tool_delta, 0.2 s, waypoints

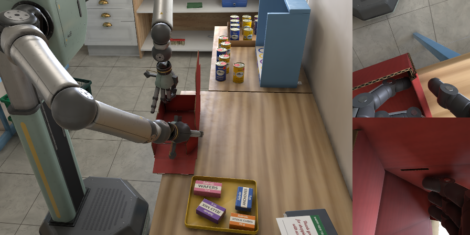R 17 806 1022, 46 57 68, -88 17 45, 49, tips 0 -37 145, 23 23 142, 0 30 147, -23 30 147. L -71 782 1223, 5 99 12, 47 -13 87, 20, tips 0 31 140, 23 -98 133, 0 -7 142, -23 22 97. Base. Camera 1642, -3 58 81, 100 5 0

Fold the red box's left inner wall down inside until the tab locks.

R516502506500502501498t500503499i500507504m500500500r500500500 L501507501491500500487t500499500i500500500m500506498r500499500 B500500499
